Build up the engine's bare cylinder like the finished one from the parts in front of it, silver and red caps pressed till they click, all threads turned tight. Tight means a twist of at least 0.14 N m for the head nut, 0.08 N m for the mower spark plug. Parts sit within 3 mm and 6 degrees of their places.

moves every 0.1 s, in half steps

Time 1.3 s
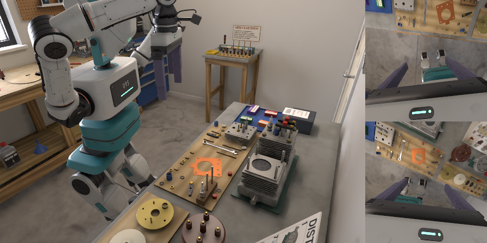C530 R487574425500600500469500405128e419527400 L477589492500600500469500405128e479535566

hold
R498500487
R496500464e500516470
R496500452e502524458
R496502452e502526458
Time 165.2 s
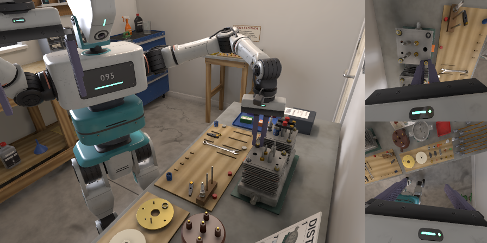C530 R427553363500600500417500445128e360512386 L559627420500600500406500534012e543552493

hold
hold
L500500500500516500500
L500500500500546500500
L500500500500574500500
L500500500500596500500
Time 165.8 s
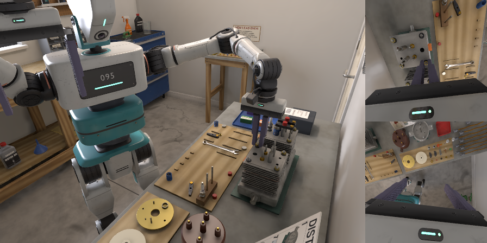C530 R427553363500600500417500445128e360512386 L559627420500600500422500562012e543553493

L500500500500608500500
L500500500500610500500
L500500500500610500500e501504504
L500500500500612500500
L500500500500612500500
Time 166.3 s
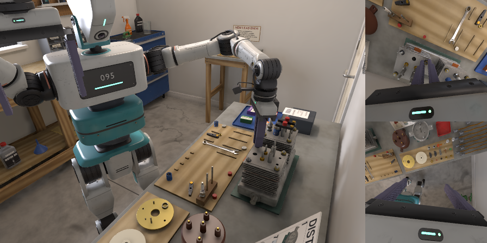C530 R427553363500600500417500445128e360512386 L559627420500600500514500599012e543555493

L500500500500610500500e501504504
L500500500500610500500
L500500500500612500500
L500500500500612500500
L500500500500610500500e500502500
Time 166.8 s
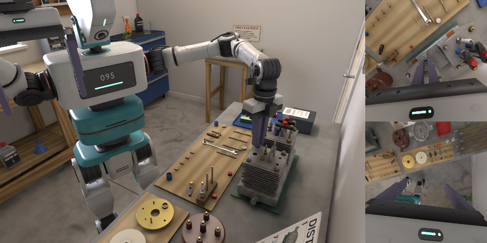C530 R427553363500600500417500445128e360512386 L559627420500600500593500537012e544557494

L500500500500610500500
L500500500500612500500
L500500500500612500500
L500500500500612500500e501500498
L498502499500610500500
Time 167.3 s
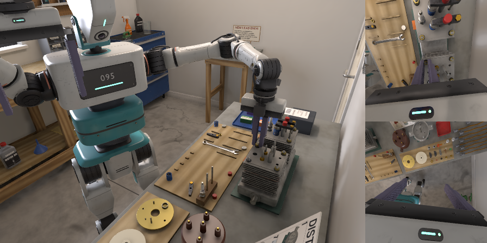C530 R427553363500600500417500445128e360512386 L559627420500600500578500437012e544558494

L498502499500610500500
L498502499500612500500
L500502500500612500500
L500502500500612500500e500500500
L500502500500610500500
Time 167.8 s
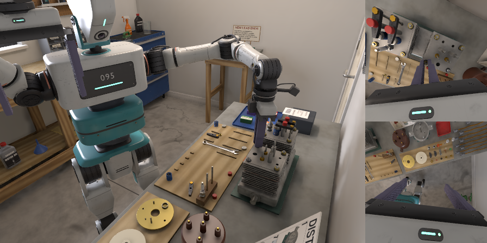C530 R427553363500600500417500445128e360512386 L559627420500600500484499401012e544560494

L500502500501610498500
L500502500501612498500
L500502500500600500500
L500500500500576500500
L500500500500548500500
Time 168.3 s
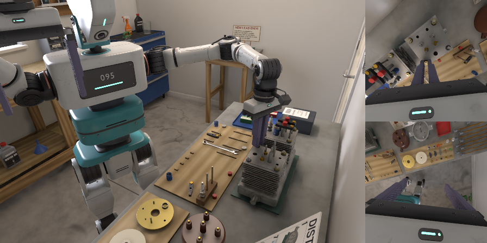C530 R427554363500600500417500445128e360512386 L559627420500600500411500454012e545561494

L500500500500520500500
hold
L500500500500500500500
hold
L500500500500500500510
L500500500500500500509
hold
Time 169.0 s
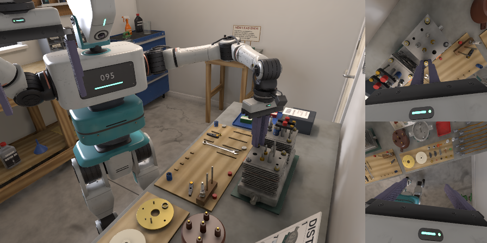C530 R427553363500600500417500445128e360512386 L559627420500600500407500462022e545561494

hold
L500500500500484500500
L500500500500454500500e499492497
L500500500500424500500
L500500500500402500500
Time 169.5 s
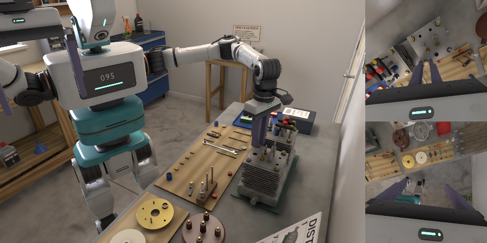C530 R427554363500600500417500445128e360512386 L559627420500600500419500441021e544560494

L498500499500390500500
L500500500500386500500e499492497
L500500500499386502500
L500500500499386502500
L500502500500386500500
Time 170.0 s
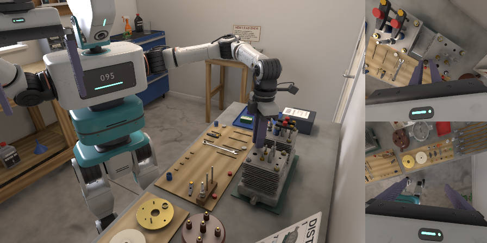C530 R427553363500600500417500445128e360512386 L559627420500600500520500402021e544559494

L500500500500388500500e499492497
L500500500500388500500
L500498500500386500500
L499500502500386500500
L500500500500386500500e499494504
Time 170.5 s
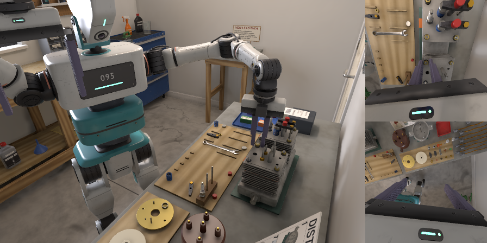C530 R427553363500600500417500445128e360512386 L559627420500600500596500471021e544558494

L500500500500386500500
L500500500500386500500
L500500500500386500500e497490501
L500500500498386499500
L500500500498388499500
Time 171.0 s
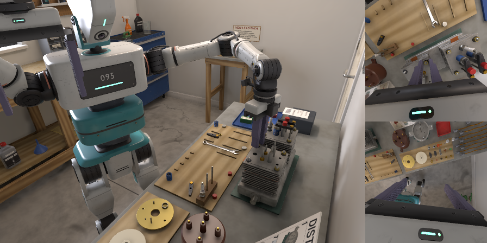C530 R427554363500600500417500445128e360512386 L559627420500600500570500571021e544556494

L500500500500388500500
L500500500500386500500e498488495
L500500500500386500500
L500500500500386500500
L500500500499386502500
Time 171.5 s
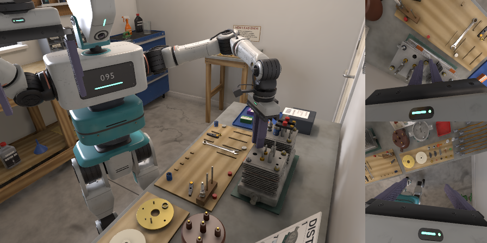C530 R427553363500600500417500445128e360512386 L559627420501600500471500596021e543554494

L500500500499400502500
L500500500500422500500
L500500500500450500479
hold
L500500500502496501500
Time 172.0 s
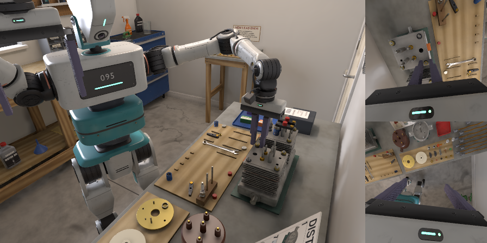C530 R427553363500600500417500445128e360512386 L559627420500600499421501561021e543554494

hold
hold
hold
L500500500500518500500
L500500500500546500500e499498502
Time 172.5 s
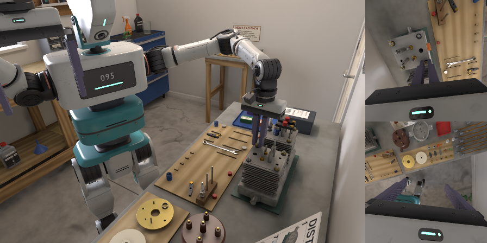C530 R427553363500600500417500445128e360512386 L559627420500600500424500565012e543554493

L500502500500576500500
L500502500500598500500
L500502500500610500500
L500502500498614499500e501504503
L500502500498614499500
